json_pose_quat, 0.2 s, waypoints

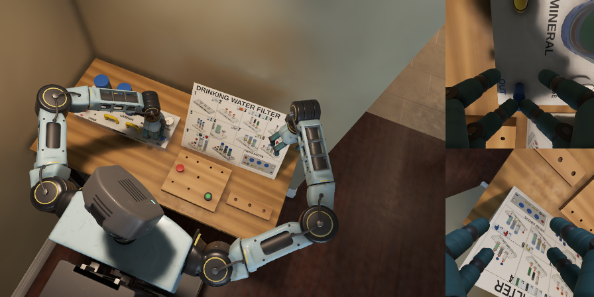R 522 -313 310, 0 0 -100, -64 77 0, 60, tips 19 -38 131, 19 38 131, -19 38 131, -19 -38 131. L 489 175 83, 0 0 -100, 100 2 0, 37, tips 18 26 131, 19 -27 132, -19 -9 131, -19 8 131. Base. Camera -33 -218 1322, 41 9 -91, 36 -93 8
{"right": {"position": [0.522, -0.313, 0.310], "rotation": [0.001, -0.340, 0.940, -0.001], "gripper": 0.060, "thumb": [0.019, -0.038, 0.131], "index": [0.019, 0.038, 0.131], "middle": [-0.019, 0.038, 0.131], "ring": [-0.019, -0.038, 0.131]}, "left": {"position": [0.489, 0.175, 0.083], "rotation": [0.002, -0.700, -0.714, 0.000], "gripper": 0.037, "thumb": [0.018, 0.026, 0.131], "index": [0.019, -0.027, 0.132], "middle": [-0.019, -0.009, 0.131], "ring": [-0.019, 0.008, 0.131]}, "base": [0.000, 0.000, 0.000]}

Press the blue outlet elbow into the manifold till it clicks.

{"right": {"position": [0.522, -0.313, 0.309], "ring": [-0.019, -0.039, 0.131]}, "left": {"position": [0.489, 0.175, 0.077], "gripper": 0.036, "index": [0.019, -0.026, 0.132], "ring": [-0.019, 0.008, 0.130]}}
